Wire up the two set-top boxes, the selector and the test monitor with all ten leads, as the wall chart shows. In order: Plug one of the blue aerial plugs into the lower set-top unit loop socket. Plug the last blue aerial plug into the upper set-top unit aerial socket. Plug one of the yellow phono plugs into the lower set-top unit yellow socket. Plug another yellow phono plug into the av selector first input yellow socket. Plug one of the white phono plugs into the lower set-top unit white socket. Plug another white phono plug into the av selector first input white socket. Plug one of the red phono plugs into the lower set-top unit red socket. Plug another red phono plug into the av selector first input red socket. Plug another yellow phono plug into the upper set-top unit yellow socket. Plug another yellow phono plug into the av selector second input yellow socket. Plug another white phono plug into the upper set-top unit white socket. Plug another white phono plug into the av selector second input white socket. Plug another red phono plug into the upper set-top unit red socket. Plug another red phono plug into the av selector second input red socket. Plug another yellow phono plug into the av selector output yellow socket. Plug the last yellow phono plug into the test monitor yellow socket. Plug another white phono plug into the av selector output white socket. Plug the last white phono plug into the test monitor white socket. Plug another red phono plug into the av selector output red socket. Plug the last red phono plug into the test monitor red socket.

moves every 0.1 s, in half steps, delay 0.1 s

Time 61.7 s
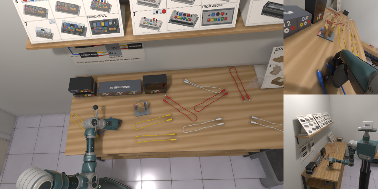C565 R423818347500597525600500501009t518529607i518562608m506545564r490542556l478541551e399776250

Rt500500499i500502500m500499507r500499504l501499503
R497500497t500503500m500500506r500498506l501498505
Rr500499505
Rr500499505
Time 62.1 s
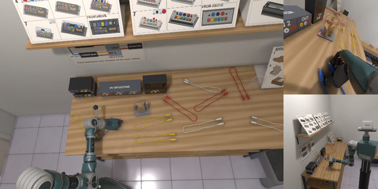C565 R423818347500597525600500501012t518528606i518566608m506543573r490540562l479539557e399776250

Rr500500502l500500502
Rr500500501l500500501
R499494499t500499500i500501500
R499484499
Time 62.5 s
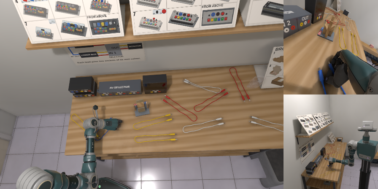C565 R423818347500597525600500501011t517529607i518566608m506543574r490540566l479539560e399776250

R500472500
R500462500
R499458493t500501500i500499500
R500458482
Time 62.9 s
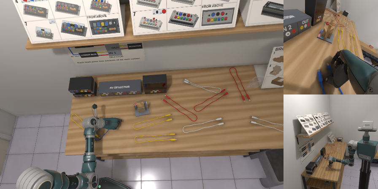C565 R423812347500597525600500501012t517528607i518567608m506543574r490540566l479539560e400776251

R500468473
R500482470501500501500
R500494476
hold
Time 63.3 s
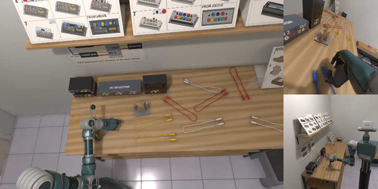C565 R423807341499597525600500501011t517529607i518566608m506543574r490540566l479539560e400776246

R500500497
hold
hold
R499498499501502499500t499493500i499506500
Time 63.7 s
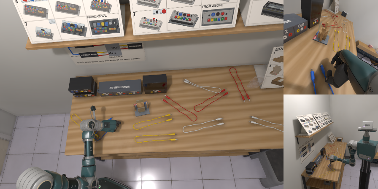C565 R423807341499597525600500501011t517529607i518566608m506543574r490540566l479539560e400776246

R499498499501504499500t498488501i498511500
R497498497499506499500t498486505i498515506
R500498497499508499500t497485512i498517514
R499498499500508497500t499485515i499517516
